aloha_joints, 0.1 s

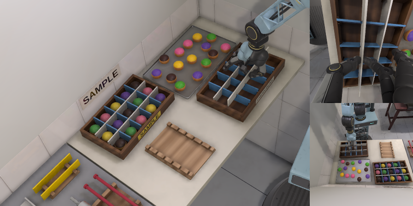R joints 6 8 -16 138 4 26 -18, 476 -167 91, 14 -7 -99, 98 -12 15, 0, tips 0 -11 175, 30 95 177, 0 11 177, -30 94 176. Torso joints 438. Base. Camera 39 1065 1508, 39 -51 -77, -87 -48 -13
[0.103, 0.133, -0.287, 2.405, 0.067, 0.456, -0.318, 0.00, 0.000, -0.011, 0.175, 0.030, 0.095, 0.177, 0.000, 0.011, 0.177, -0.030, 0.094, 0.176, 0.438, 0.000, 0.000, 0.000]

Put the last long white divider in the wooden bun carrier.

[0.103, 0.142, -0.284, 2.410, 0.074, 0.441, -0.319, 0.00, 0.000, 0.001, 0.169, 0.030, 0.095, 0.177, 0.000, -0.008, 0.168, -0.030, 0.094, 0.176, 0.438, 0.000, 0.000, 0.000]
